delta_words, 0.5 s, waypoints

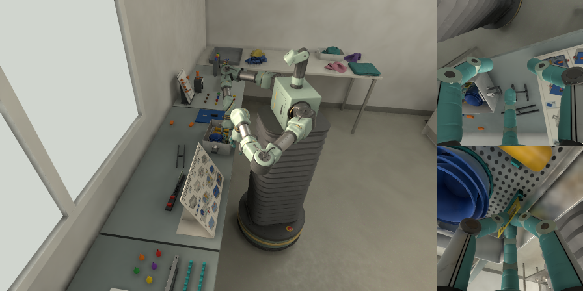R 81 1062 1408, -1 99 -16, 98 -2 -20, 0, tips 0 -9 147, 6 4 146, -7 4 146. L 137 904 1110, 8 98 15, 2 15 -99, 54, tips 0 35 146, 30 -17 147, -31 -18 147. Base. Camera 1143, 1 63 78, 100 -2 0

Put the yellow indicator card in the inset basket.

R right 1 down 4 away 5 tipaway 5 tipright 1 close 1t500505498i494496497m505497497 L away 1 tipaway 0 open 1t500500500i500500500m500500500 B500500500
